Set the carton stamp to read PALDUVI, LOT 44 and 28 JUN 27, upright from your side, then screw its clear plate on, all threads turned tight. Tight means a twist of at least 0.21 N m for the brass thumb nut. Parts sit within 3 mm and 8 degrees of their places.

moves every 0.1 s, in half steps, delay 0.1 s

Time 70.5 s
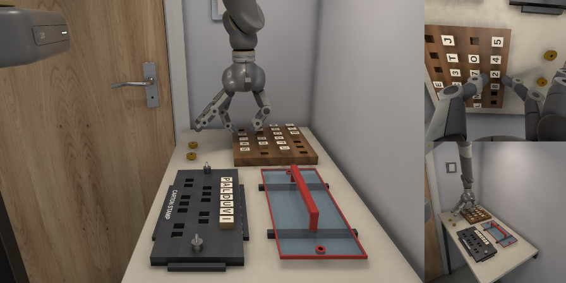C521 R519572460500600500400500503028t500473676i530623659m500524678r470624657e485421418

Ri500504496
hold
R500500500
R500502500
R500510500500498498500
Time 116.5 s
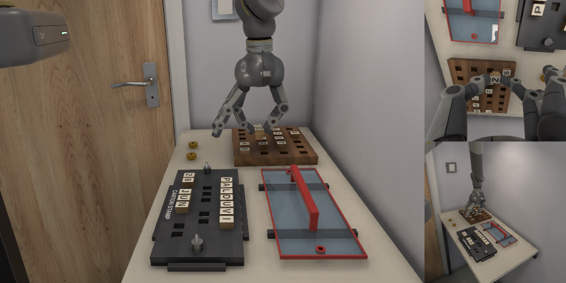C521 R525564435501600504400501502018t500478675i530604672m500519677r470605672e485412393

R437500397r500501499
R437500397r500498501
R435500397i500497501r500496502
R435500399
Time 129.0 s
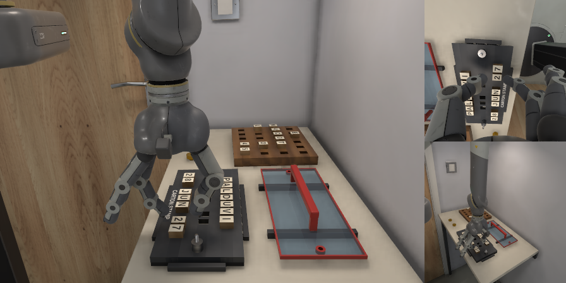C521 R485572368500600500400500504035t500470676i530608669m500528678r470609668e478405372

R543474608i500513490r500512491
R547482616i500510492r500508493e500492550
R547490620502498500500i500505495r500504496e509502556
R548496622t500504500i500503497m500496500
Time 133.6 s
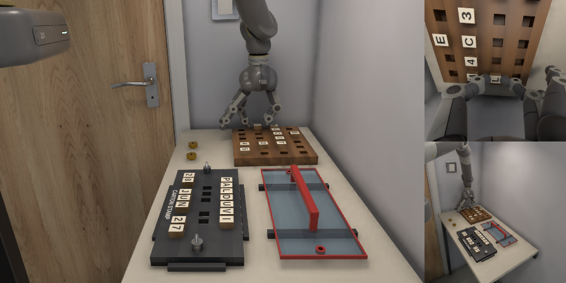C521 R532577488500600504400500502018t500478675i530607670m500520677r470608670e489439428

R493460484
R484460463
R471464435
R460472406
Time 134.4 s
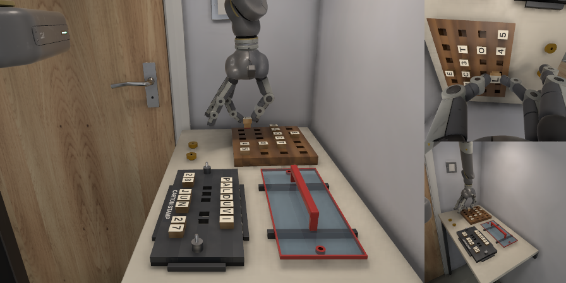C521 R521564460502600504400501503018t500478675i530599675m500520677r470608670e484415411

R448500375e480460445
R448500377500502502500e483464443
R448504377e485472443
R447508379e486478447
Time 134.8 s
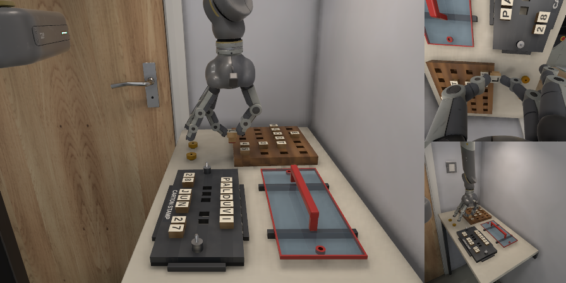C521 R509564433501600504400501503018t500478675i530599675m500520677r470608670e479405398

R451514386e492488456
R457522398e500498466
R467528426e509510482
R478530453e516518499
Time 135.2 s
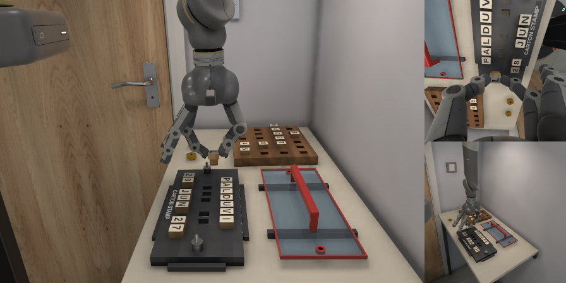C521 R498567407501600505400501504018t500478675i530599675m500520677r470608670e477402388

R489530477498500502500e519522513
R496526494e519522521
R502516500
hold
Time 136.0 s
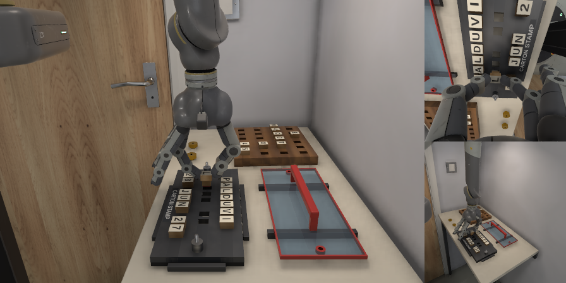C521 R495574401500600504400500504018t500478675i530599675m500520677r470608670e482407390

R500508500
R500510500
R500510500
R500508500
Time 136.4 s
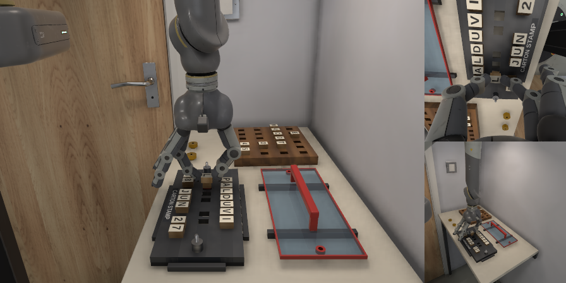C521 R495576401500600504400500503018t500478675i530599675m500520677r470608670e483409391

R500504500
hold
hold
R500502500
Rt500511496m500483494
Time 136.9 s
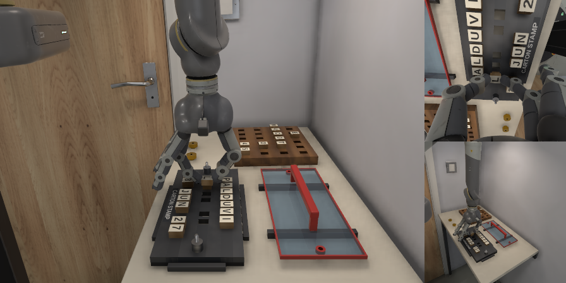C521 R495577401500600504400500504018t500478675i530599675m500520677r470608670e484410392

R500502500t500504499m500494498
R500502500t500499500m500501500
Rt500498500m500502500
Rt500496500m500502500
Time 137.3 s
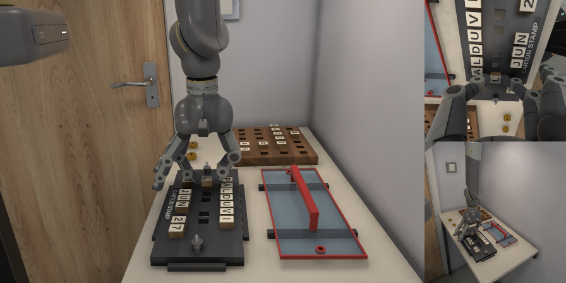C521 R495577401500600504400500504020t500478676i530599675m500521678r470608670e484410393

hold
Rm500501499
Rt500496500
Rt500496501
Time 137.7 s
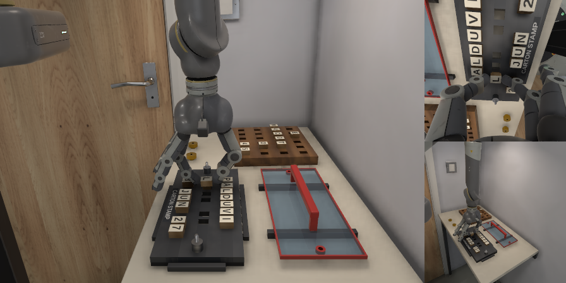C521 R495577401500600504400500504024t500477675i530599675m500524678r470608670e484410393

Rt500495501
hold
R502492500t500495501
R504482502t500490501i500506497m500504500r500504497
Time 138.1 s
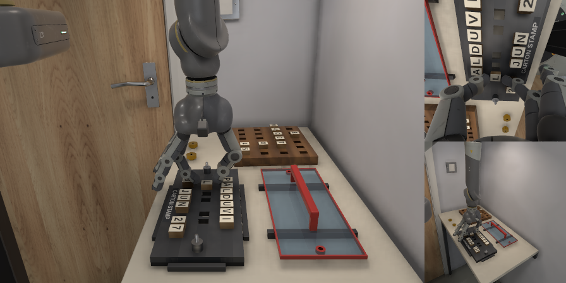C521 R495577401500600504400500504025t500476675i530599675m500524677r470608670e483410392

R511474515t500489501i500514491r500509494
R523468531i500514491m500504501
R539468556t500499501i500512492r500509493
R557470577498500500500t500502500i500513490r500509493
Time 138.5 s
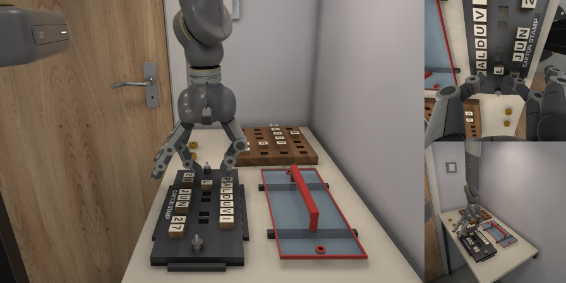C521 R498572405500600504400500504038t500467676i530610669m500527677r470615665e481406389

R570476593i500511491r500508493e505510526
R575484602498498502500i500506495
R575492604498498500500i500505496r500503497
R575500602498500500500t500504500m500496500
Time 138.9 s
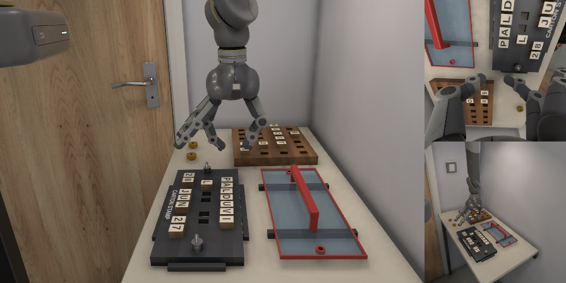C521 R512566424500600502400499503038t500468676i530621660m500529678r470623658e482408393

R570508597498500500500t500503499m500496499
R562516585498498498500t500508498i500499501m500488497r500496504
R547520562t500502500i500502498m500497500r500501500
R528522537t500506499i500500499m500491498r500497503
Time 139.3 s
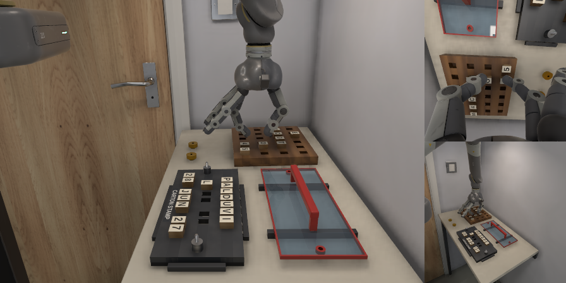C521 R529569447499600500400499502026t500473675i530622659m500521677r470623658e489421406

R513520517t500500501i500503497m500505501r500502498
R504516504i500504496
Rt500498501i500505496
R500502498i500505496m500503501
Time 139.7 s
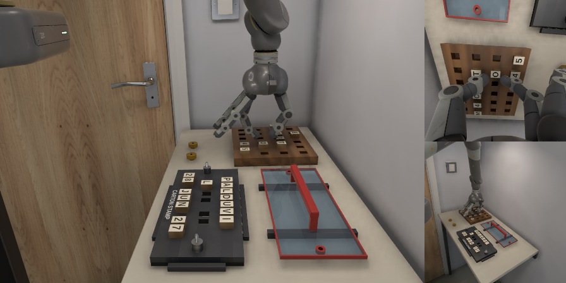C521 R532573451500600500400500502025t500474675i530621661m500522677r470623659e491425408

Rr500503497
Ri500501499
R500502500i500501499
R500508500
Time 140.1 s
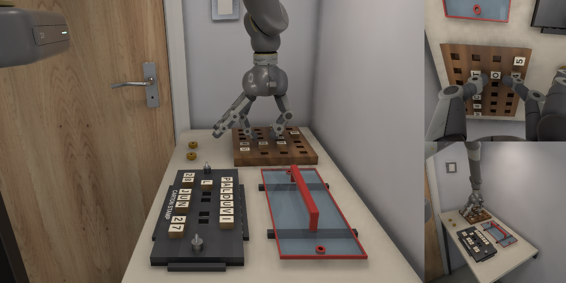C521 R532573451500600500400500502029t500473676i530623658m500526678r470622659e491425407

R498518500
R498520498
R500518498
R500514500
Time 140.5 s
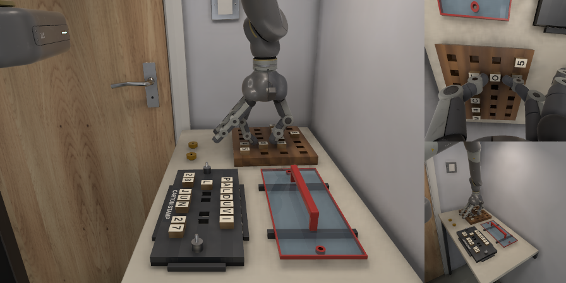C521 R532576451500600500400500502029t500473676i530623658m500526678r470622659e492427408

R500510500t500504500m500496500r500502498
Rt500504500m500495500
Rt500504500
Rt500504500m500495500r500503497
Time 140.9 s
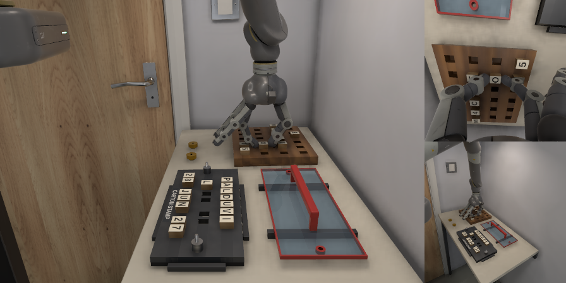C521 R532578451500600500400500502023t500476676i530623658m500522678r470621660e492429409

Rt500502500m500496499
Rt500507497i500499501m500488495r500501499
Rt500512495i500495504m500480492r500497503
Rt500515494i500491507m500477490r500493505
Ri500491507r500492506
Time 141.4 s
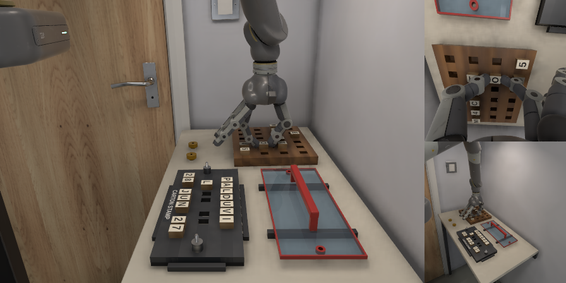C521 R532578451500600500400500502019t500478675i530622660m500520677r470620662e492429409

Ri500492506m500478491r500492506
Ri500492505r500492505
R500494500i500492505r500492505
R498484500i500492505r500495503
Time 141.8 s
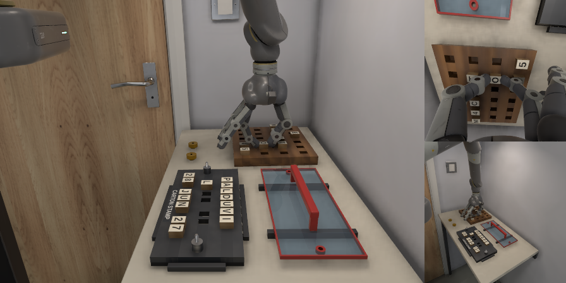C521 R532578451500600500400500502018t500478675i530611668m500520677r470610669e492429409

R498472500i500492505r500494503
R498464496
R493460486r500495503
R481460473i500498501r500495503
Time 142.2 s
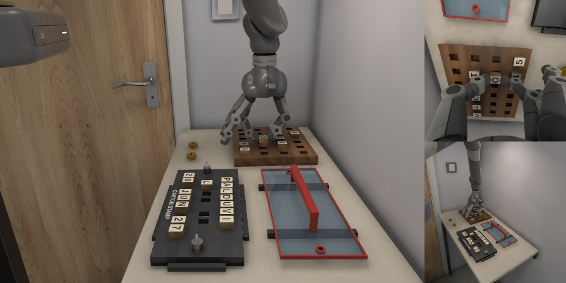C521 R531573450500600500400500502018t500478675i530602674m500520677r470602673e490424407

R466466450500502500500
R453472430r500498501
R444482415
R440490409i500499500
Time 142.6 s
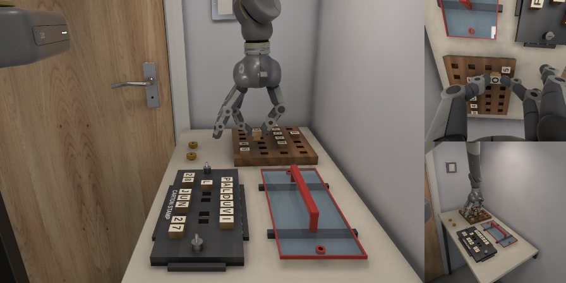C521 R524565440501600500400501503018t500478675i530600675m500520677r470598676e485414401

R438496407
R438500405
R438504407i500497501r500499500
R440508407
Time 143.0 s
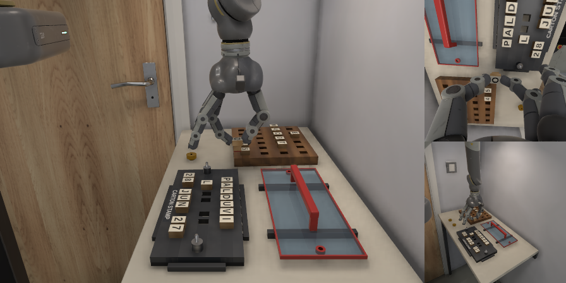C521 R511564419501600501400501503018t500478675i530598675m500520677r470598675e479405391

R444514415498502502500
R449520424i500498501r500498501
R461528444
R476532465
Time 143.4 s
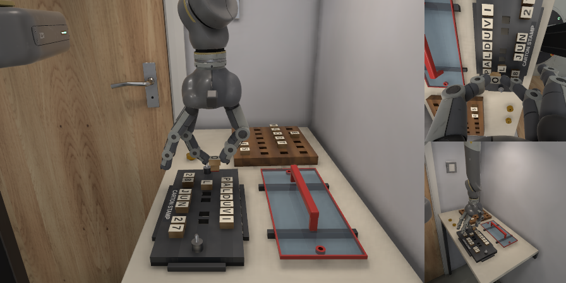C521 R498567400500600500400500504018t500478675i530596676m500520677r470597676e477402386

R489530483
R496526494
R500514498
R500504500
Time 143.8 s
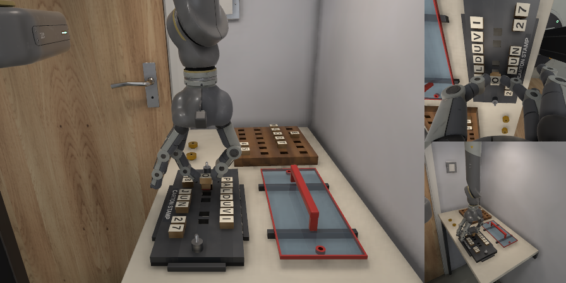C521 R495573395500600500400500504018t500478675i530595676m500520677r470595676e481406390

hold
hold
R500502500
R500506500
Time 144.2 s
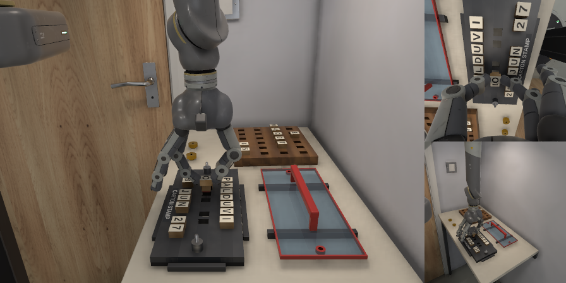C521 R495574395500600500400500504018t500478675i530594676m500520677r470595677e481407391

R500510500
R500510500
R500510500
R500508500
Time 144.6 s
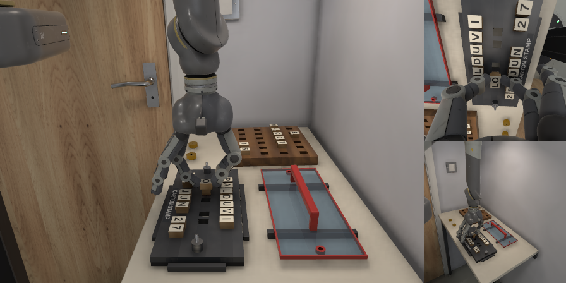C521 R495576395500600500400500504018t500478675i530594676m500520677r470595677e483409392

hold
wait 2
R500502500
R500504500t500511496m500483494
Rt500504499m500494498
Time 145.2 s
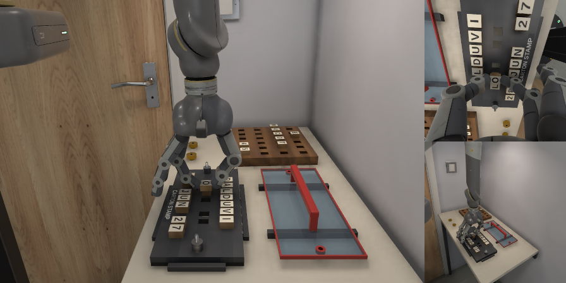C521 R495577395500600500400500504018t500478675i530594676m500520677r470595677e483410393

R500502500t500499500m500501500
Rt500498500m500502500
Rt500497500m500502500
hold
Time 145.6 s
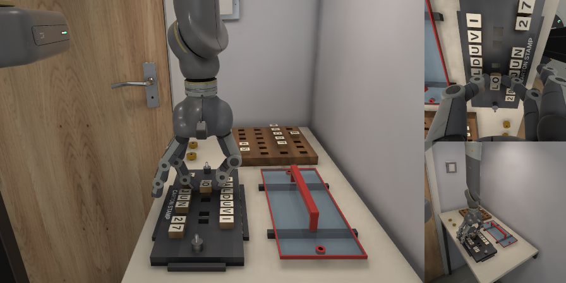C521 R495578395500600500400500504022t500478675i530594676m500522678r470595677e484410394

Rt500497500
hold
Rt500497500m500500499
hold
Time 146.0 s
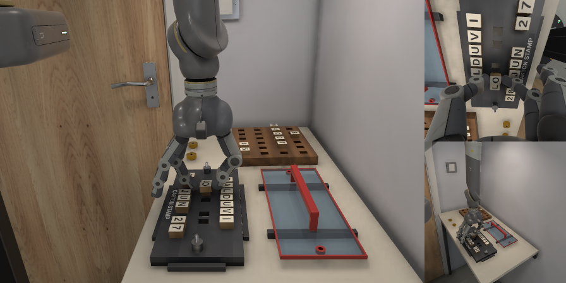C521 R494578395500600500400500504024t500477675i530594676m500523678r470595677e484410394

R502498500t500497501
R502492500t500496501
R502482500t500492501i500506497m500505500r500505497
R512474511t500490501i500517491m500505501r500517491
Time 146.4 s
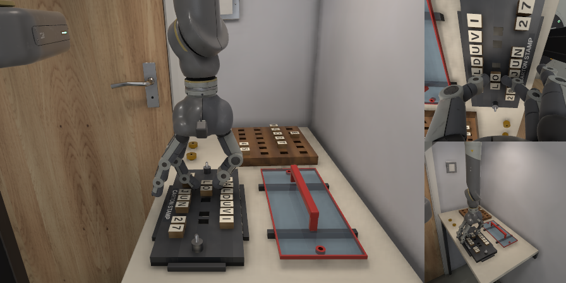C521 R495577395500600500400500504025t500475675i530594676m500523677r470595677e483409393

R525468529t500495501i500517491m500505501r500520488
R546468550i500516490r500520487e489484481
R561470571t500501500i500514490r500512490e496496492
R574476585i500512491r500510492e508510504
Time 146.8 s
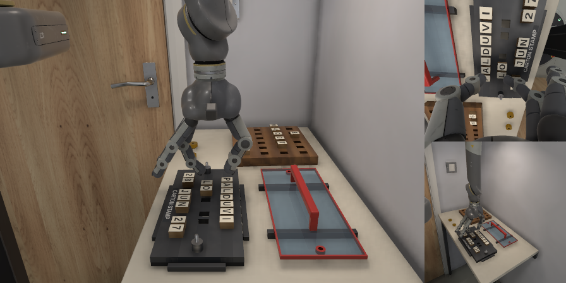C521 R502569403500600500400500504037t500468676i530613666m500528678r470615666e480405388

R582484590502498500500i500509493r500509492e517522515
R584492592e525532525
R584498594t500504500m500497500r500504496e529540531
R582500594t500502499m500497499
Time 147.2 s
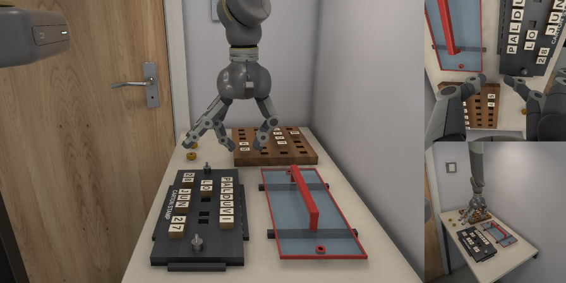C521 R521566424500600500400500503037t500469676i530623659m500528678r470622660e485412393

R582502592t500507498i500499501m500489497r500499500
R576508586t500501500i500502498m500498500r500504497
R569516575500498498500t500506499i500500499m500492498r500502498
R551522556t500500501i500503497m500504502r500506494
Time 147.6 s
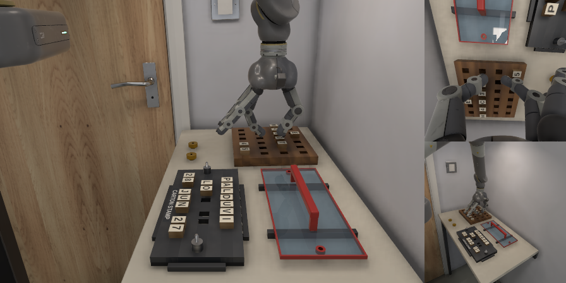C521 R536567441499600500400499503025t500473675i530622659m500521676r470618662e490421400

R532524536t500503499i500502498m500495499r500504497
R515520515t500498501i500505496m500505502r500503497
R504514504i500505496r500505496
R500508500
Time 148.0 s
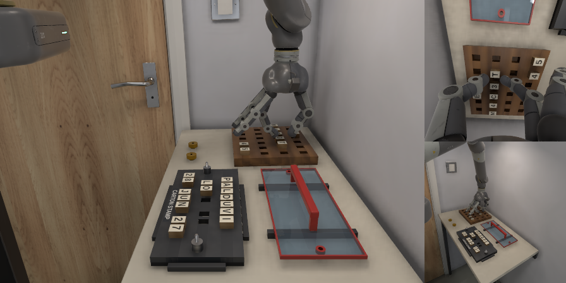C521 R544572450499600500400499502023t500475675i530621661m500520677r470621660e494431405

hold
Rr500501499
hold
hold
hold
